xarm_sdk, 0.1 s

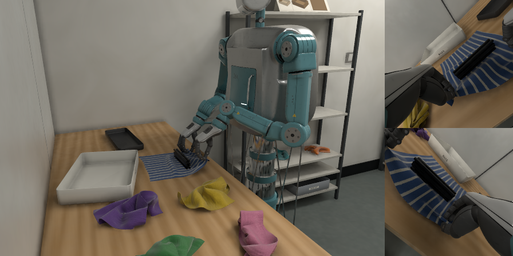R 307 -172 13, 0 0 -100, 100 1 0, 13, tips 16 35 122, 21 61 123, 4 66 124. L 319 36 58, 0 0 -100, -100 0 0, 0, tips 14 -45 122, 19 -56 125, 4 -53 124. Base. Camera 800 1097 532, -36 -89 -29, -92 38 -2
right.set_servo_cartesian([307.0, -172.3, 13.4, -179.9, -0.1, 90.3])
right.set_gripper_position(118)
right.move_thumb(16.1, 34.8, 122.3)
right.move_index(20.6, 60.6, 123.5)
right.move_middle(4.3, 65.6, 124.0)
left.set_servo_cartesian([319.0, 35.7, 58.1, -180.0, 0.1, -90.2])
left.set_gripper_position(0)
left.move_thumb(14.0, -44.6, 122.2)
left.move_index(19.0, -55.7, 125.1)
left.move_middle(3.8, -52.5, 123.6)
base.move(0.0, 0.0, 0.0)

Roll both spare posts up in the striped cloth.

right.set_servo_cartesian([306.4, -172.7, 12.3, -179.8, -0.1, 90.3])
right.set_gripper_position(36)
right.move_thumb(16.1, 41.8, 120.3)
right.move_index(20.6, 55.6, 122.5)
right.move_middle(4.4, 61.6, 124.0)
left.set_servo_cartesian([319.0, 35.7, 58.2, -180.0, 0.1, -90.2])
left.move_thumb(17.9, -63.8, 113.1)
left.move_index(19.5, -39.0, 118.0)
left.move_middle(4.7, -48.6, 121.3)
base.move(-0.1, 0.1, 0.0)
